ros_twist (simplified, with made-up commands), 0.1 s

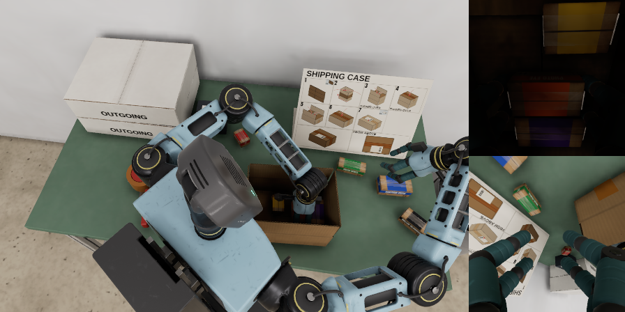R 565 -201 245, -1 53 -85, -100 -1 0, 35, tips 19 -26 131, 19 26 131, -19 25 131, -19 -25 131. L 351 -71 33, 0 0 -100, 77 63 0, 77, tips 19 45 131, 19 -48 131, -19 -47 131, -19 46 131. Base. Camera -57 -200 1062, 35 37 -86, 70 -72 -2

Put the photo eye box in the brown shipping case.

right_twist: {linear: {x: 0.000, y: 0.000, z: 0.000}, angular: {x: 0.00, y: 0.00, z: 0.00}}
right_gripper: {position: 0.035}
right_thumb: {thumb_x: 0.000, thumb_y: 0.000, thumb_z: 0.000}
right_index: {index_x: 0.000, index_y: 0.000, index_z: 0.000}
right_middle: {middle_x: 0.000, middle_y: 0.000, middle_z: 0.000}
right_ring: {ring_x: 0.000, ring_y: 0.000, ring_z: 0.000}
left_twist: {linear: {x: 0.000, y: 0.000, z: 0.000}, angular: {x: 0.00, y: 0.00, z: 0.00}}
left_gripper: {position: 0.086}
left_thumb: {thumb_x: 0.000, thumb_y: 0.034, thumb_z: 0.000}
left_index: {index_x: 0.000, index_y: -0.025, index_z: -0.001}
left_middle: {middle_x: 0.000, middle_y: -0.030, middle_z: 0.000}
left_ring: {ring_x: 0.000, ring_y: 0.029, ring_z: 0.000}
cmd_vel: {linear: {x: 0.000, y: 0.000}, angular: {z: 0.00}}
